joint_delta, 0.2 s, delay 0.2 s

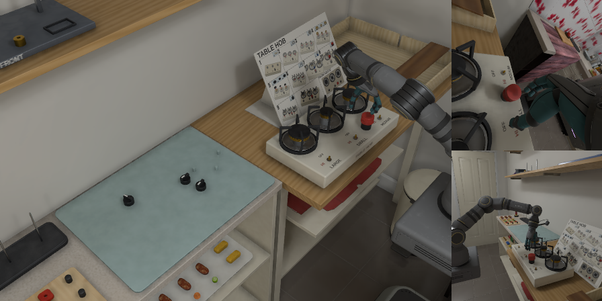R joints -26 50 -58 74 17 91 119, 486 -118 158, 13 9 -99, -82 -55 -16, 58, tips 12 4 105, 18 74 105, 4 75 106. Torso joints 584. Base. Camera -131 1132 1159, 53 -52 -66, -72 -70 -3

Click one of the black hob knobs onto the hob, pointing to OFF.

R441498522493449463424501t501500500m500500500 B500500500
